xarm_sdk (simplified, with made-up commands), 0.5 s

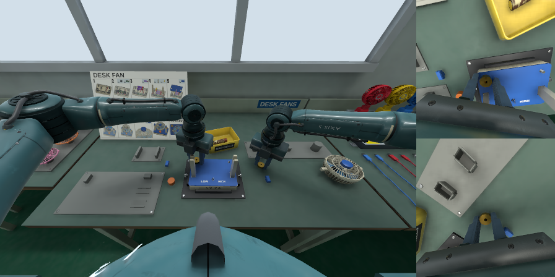R 446 -206 18, -1 0 -100, -58 -82 1, 24. L 439 43 53, 0 0 -100, -38 -92 0, 33. Base. Head 0 42. Camera 113 0 448, 74 0 -67, 0 -100 0
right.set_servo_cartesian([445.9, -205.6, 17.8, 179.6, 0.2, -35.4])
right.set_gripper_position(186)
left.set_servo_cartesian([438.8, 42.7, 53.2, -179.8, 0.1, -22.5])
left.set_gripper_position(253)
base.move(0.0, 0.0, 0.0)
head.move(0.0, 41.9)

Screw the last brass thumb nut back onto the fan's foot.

right.set_gripper_position(99)
left.set_servo_cartesian([438.5, 42.6, 53.9, -180.2, 0.0, 41.5])
base.move(-0.1, 0.1, 0.0)
head.move(-0.1, 41.8)
